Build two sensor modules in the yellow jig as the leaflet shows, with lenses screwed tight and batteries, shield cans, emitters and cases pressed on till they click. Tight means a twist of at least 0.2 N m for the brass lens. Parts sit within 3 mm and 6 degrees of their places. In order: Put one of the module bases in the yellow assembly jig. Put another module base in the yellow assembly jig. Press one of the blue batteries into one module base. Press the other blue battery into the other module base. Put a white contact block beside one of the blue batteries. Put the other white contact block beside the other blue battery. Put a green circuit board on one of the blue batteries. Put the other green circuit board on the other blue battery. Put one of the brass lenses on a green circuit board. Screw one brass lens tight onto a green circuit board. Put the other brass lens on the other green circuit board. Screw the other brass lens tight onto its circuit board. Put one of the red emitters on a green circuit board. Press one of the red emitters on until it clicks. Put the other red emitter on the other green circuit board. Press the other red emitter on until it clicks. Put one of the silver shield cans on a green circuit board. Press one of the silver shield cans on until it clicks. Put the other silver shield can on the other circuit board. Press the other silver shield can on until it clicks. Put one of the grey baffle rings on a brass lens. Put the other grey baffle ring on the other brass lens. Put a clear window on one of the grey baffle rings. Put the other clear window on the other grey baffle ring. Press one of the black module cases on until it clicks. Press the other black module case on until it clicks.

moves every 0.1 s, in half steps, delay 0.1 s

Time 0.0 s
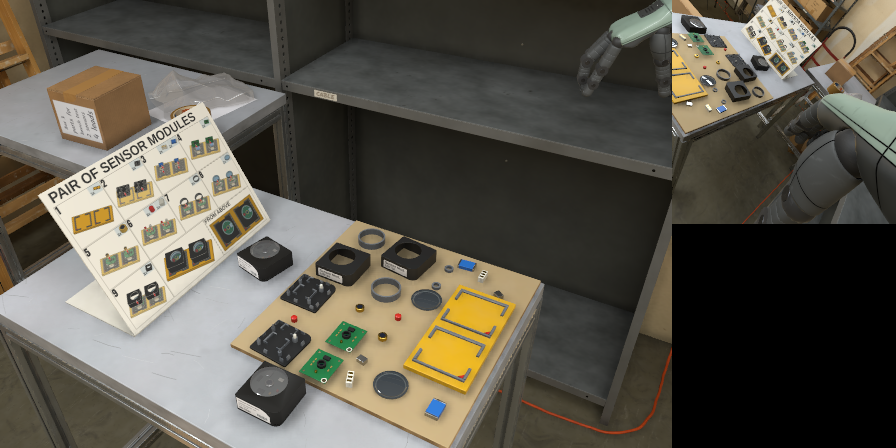C535 R629621530500600500401500516115t519487648i527625649m505626650r484626645e670610459

hold
R500494500
R500482500e500482500
R500466498e500466500
R500454498e500456500
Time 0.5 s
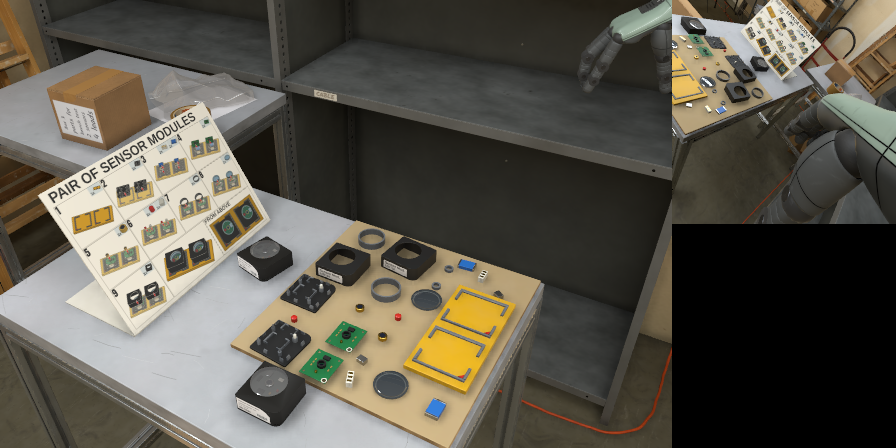C535 R629618530500600500401500516115t519487648i527625649m505626650r484626645e670608459

R500446498e499452502
R500452500e500456502
R500464500e500462500
R500464500e500462498
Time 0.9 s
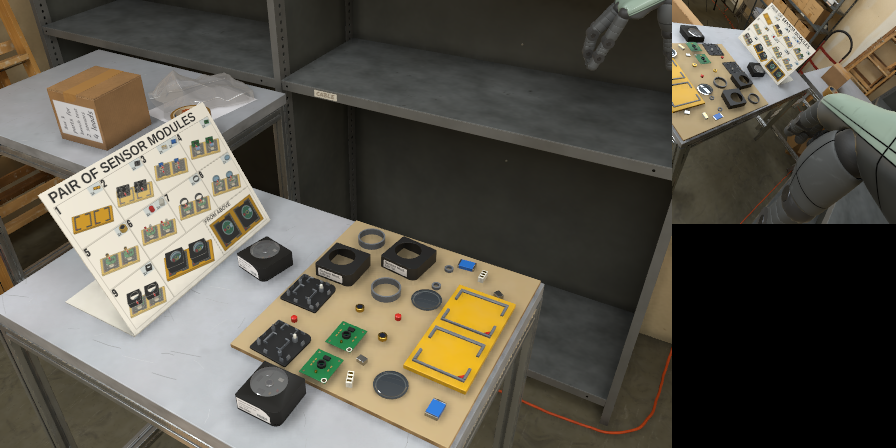C535 R629607530500600500401500516115t519487648i527625649m505626650r484626645e670598459

R500458500e500460500
R500464498e500464500
R500478498e501474496
hold
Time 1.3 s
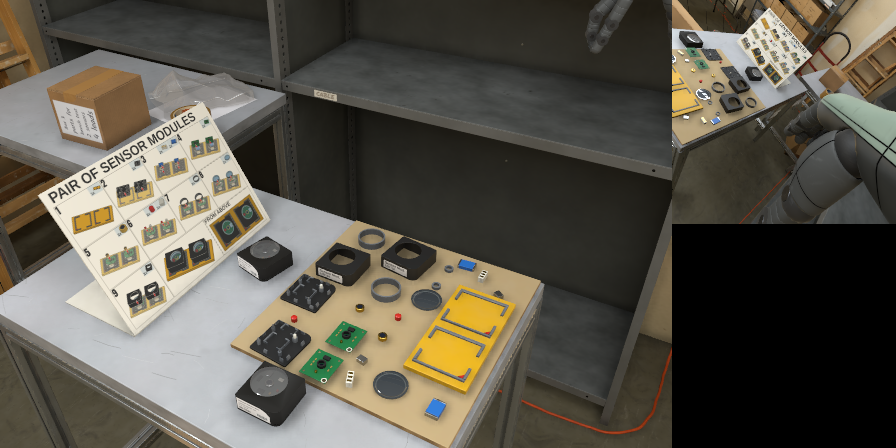C535 R629599530500600500401500516115t519487648i527625649m505626650r484626645e670588459

hold
hold
hold
hold
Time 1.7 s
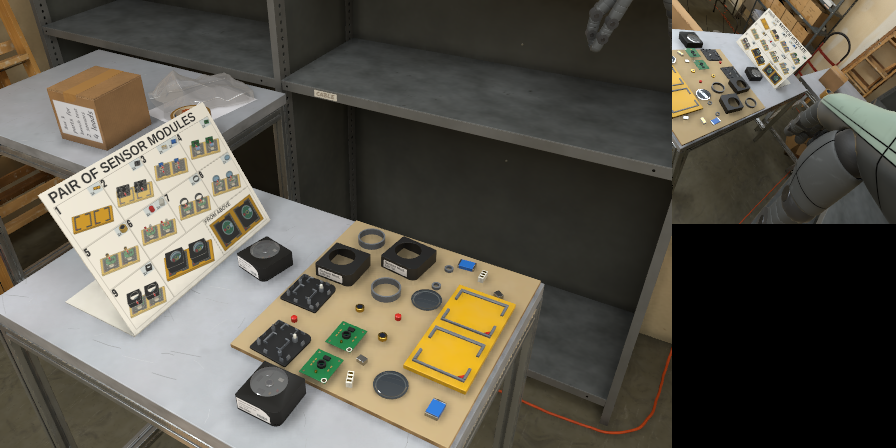C535 R629599530500600500401500516115t519487648i527625649m505626650r484626645e670588459

R489508497500502500500
R473520492
R449536486500506502500
R432552482503508503500
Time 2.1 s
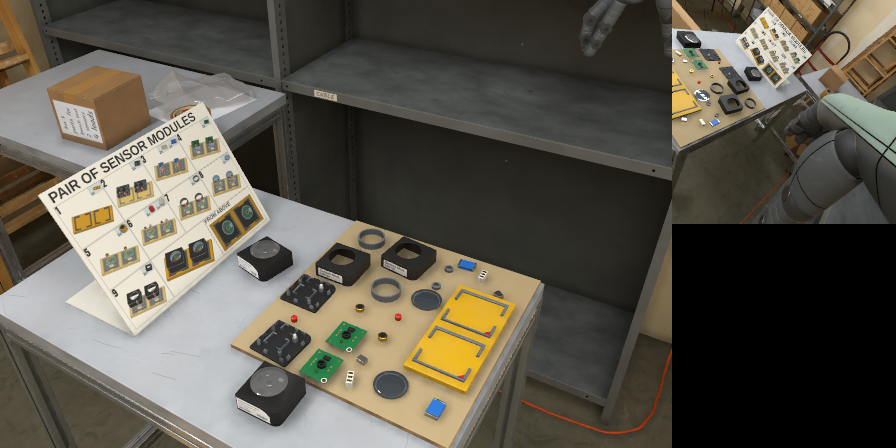C535 R625602529500600500402500518115t519487648i527625649m505626650r484626645e669590458

R422560474502508501500
R420560468500510502500
R423562463503512503500
R427562460503510503500
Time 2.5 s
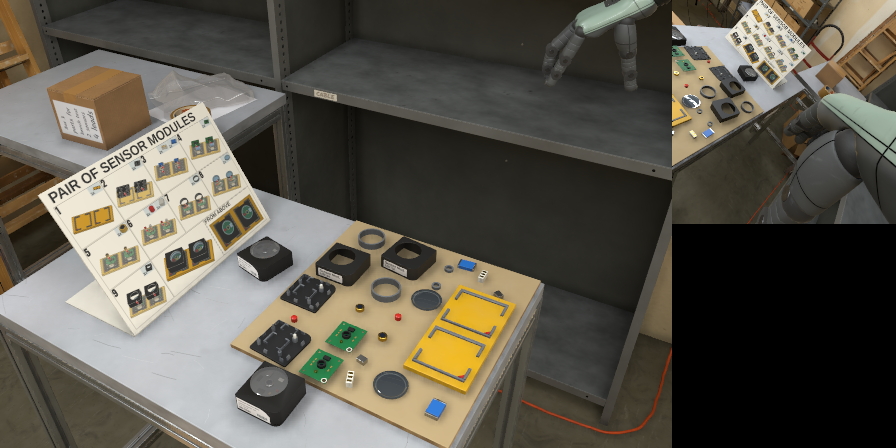C535 R607615523498600501403498525115t519487648i527625649m505626650r484626645e661601450

R428560456501510504500
R429560452501510504500
R431562445503510503500
R434560440503512503500
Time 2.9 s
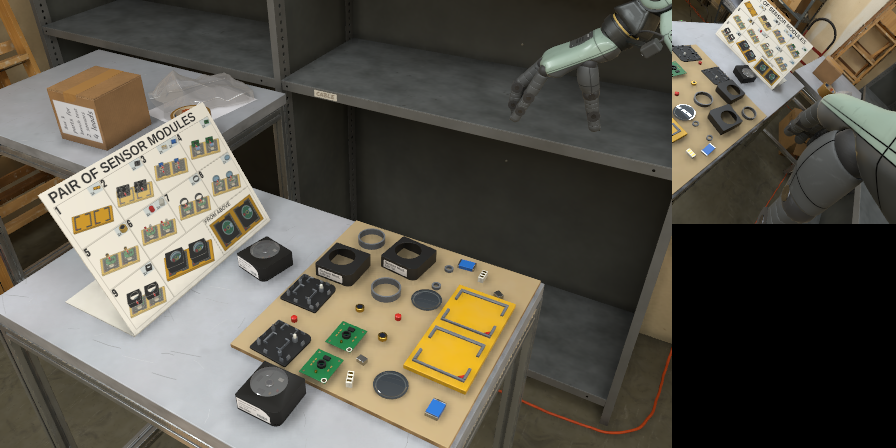C535 R591629513496600502406495533115t519487648i527625649m505626650r484626645e654613439

R439558437503512503500
R445558433503512505500
R450558428501512506500
R453558425501512504500
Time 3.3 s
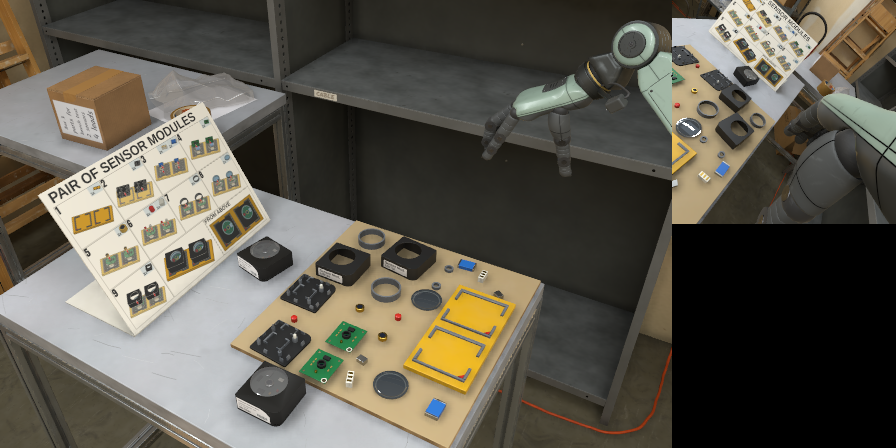C535 R576644497493600505410491543115t519487648i527625649m505626650r484626645e650628420

R458556420503512503500
R465554414503512503500
R472552412501512504500
R480552408501512504500
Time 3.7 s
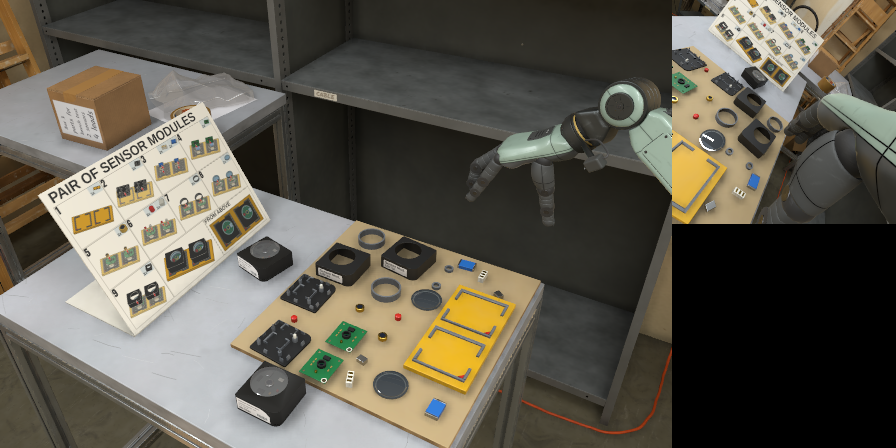C535 R568656479491599508415488552115t519487648i527625649m505626650r484626645e652638403

R488550406503514503500
R495546404503514503500
R505542402501514506500
R515538402501514506500
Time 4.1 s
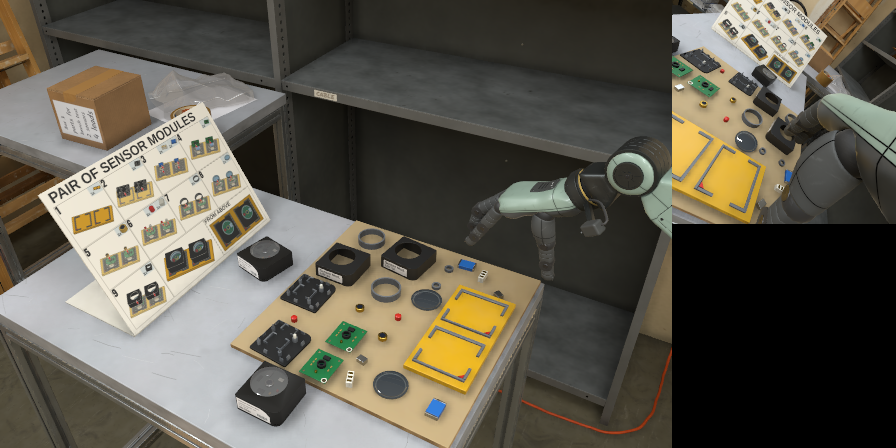C535 R566666458489599511422484561115t519487648i527625649m505626650r484626645e660647385

R526534403501514504500
R533532406501514504500
R540526410501514504500
R546520419500514502500
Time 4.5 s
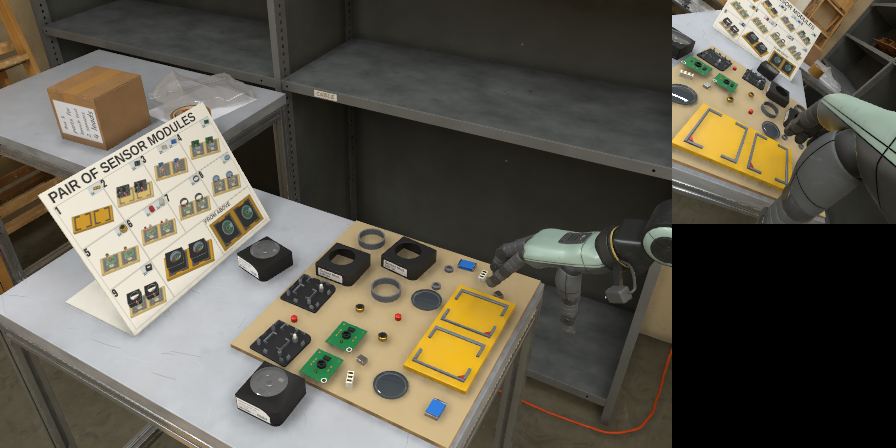C535 R572672439486598514429481568115t519487648i527625649m505626650r484626645e671650373

R539512441500510502500
R526508465500506502500
R511504487
hold
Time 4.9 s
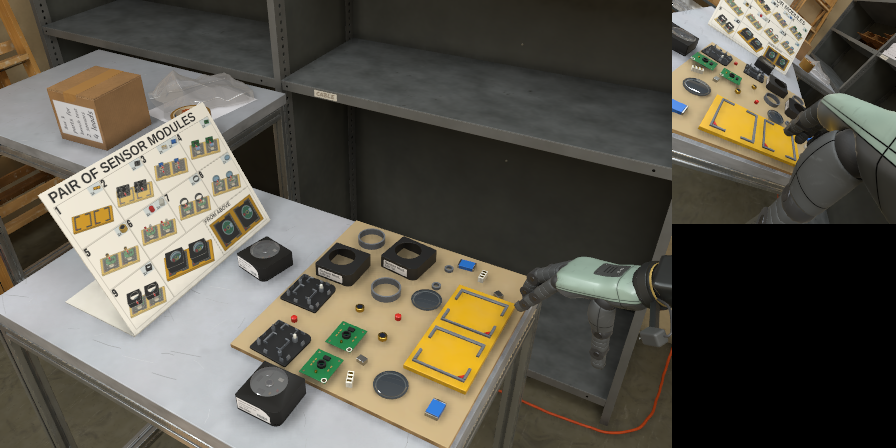C535 R579675427485598516435478572115t519487648i527625649m505626650r484626645e684652365

hold
hold
B500500499
B500500491
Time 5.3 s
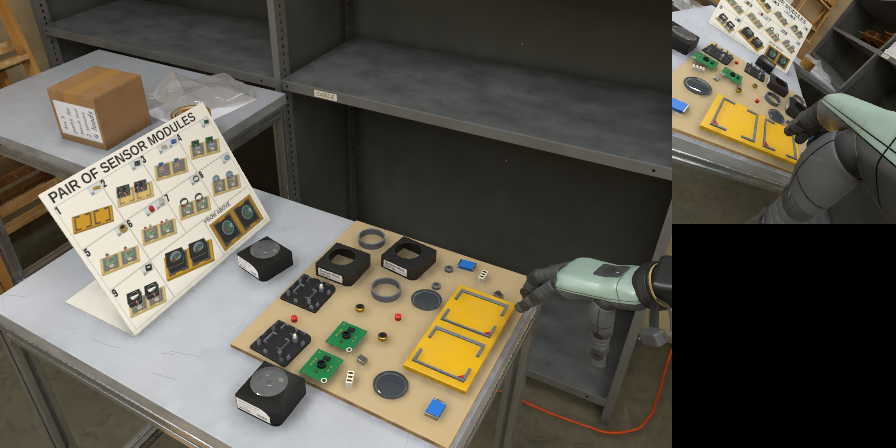C535 R579675428486598516434479572115t519487648i527625649m505626650r484626645e684652365

B500500477
R500502502500502500500 B500500463
B500500455
B500500455
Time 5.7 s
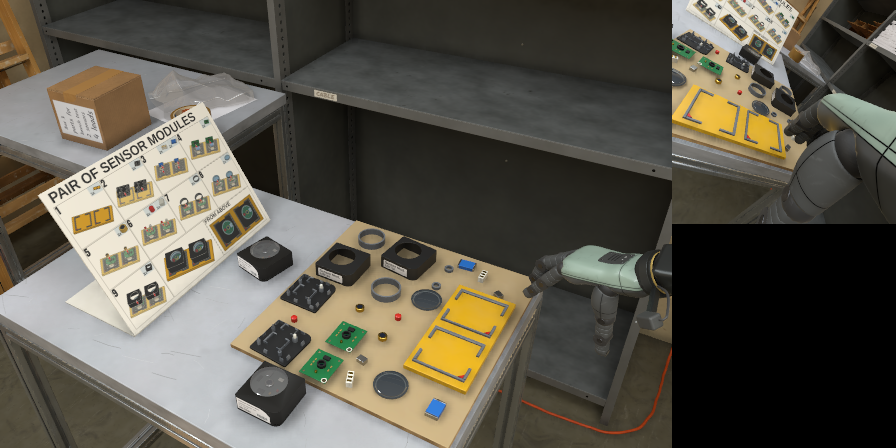C535 R585675438487598517441479578115t519487648i527625649m505626650r484626645e685652366

B500500462
B500500474
R500498498 B501500489
B507500499
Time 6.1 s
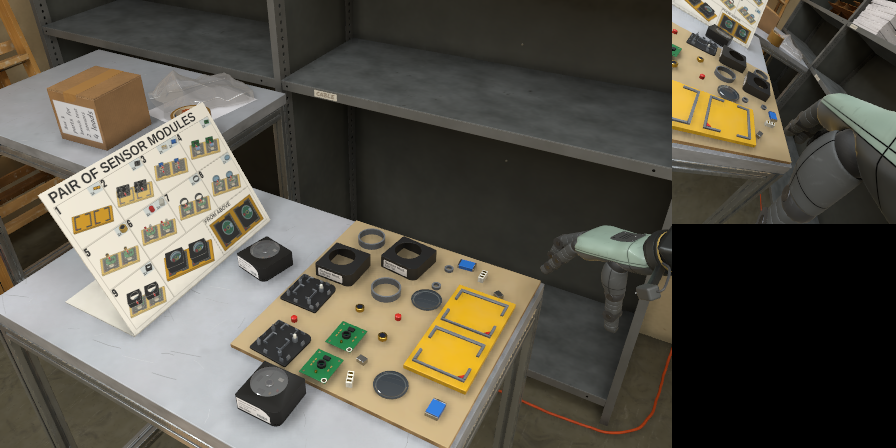C535 R593675449489598518449479584115t519487648i527625649m505626650r484626645e685652368

R498500499 B518500501
B530500501
B540500500
B548500500
